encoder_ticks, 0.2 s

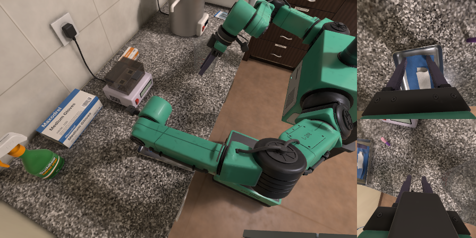R joints 92 26 -74 115 79 -90 78, 463 43 973, 34 23 -91, 20 -96 -17, 28. L joints -54 120 41 70 -68 69 2, 527 371 879, 21 -1 -98, 3 -100 1, 52. Torso joints 652. Camera 323 575 1485, 22 -47 -86, -91 -42 0
3090,2338,1205,3356,2942,1022,2940,28,1433,3408,2515,2846,1275,2830,2072,52,652

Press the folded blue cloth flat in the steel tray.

3090,2335,1204,3352,2942,1022,2939,28,1425,3407,2514,2840,1279,2827,2065,53,652
